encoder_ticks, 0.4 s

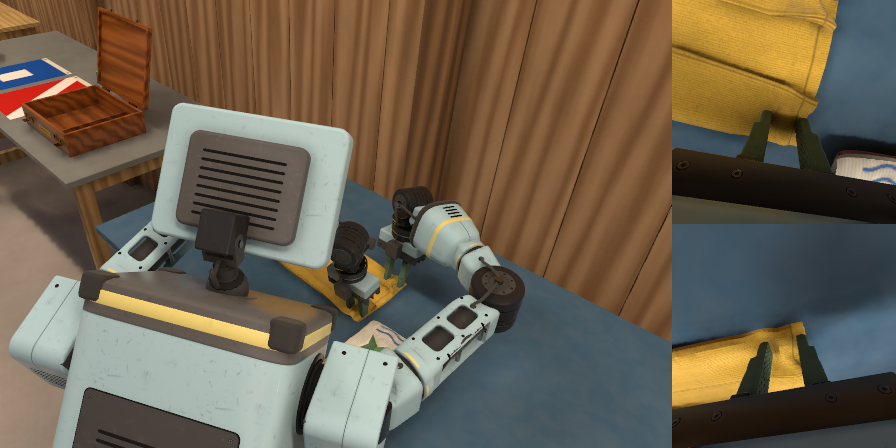R joints 134 38 -91 83 -76 97 -107, 578 -217 18, -15 7 -99, -44 -90 0, 30. L joints 146 -9 -98 87 98 -75 69, 452 -157 18, 18 -9 -98, -44 -90 1, 30. Torso joints 229. Base. Camera -401 -343 872, 78 22 -58, 30 -95 3
3577,2475,1017,2996,1184,3153,828,30,3712,1941,929,3035,3165,1190,2838,30,229,0,0,2048

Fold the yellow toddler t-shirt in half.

3574,2474,1015,2997,1181,3150,829,25,3709,1939,926,3034,3163,1191,2838,25,229,0,0,2048
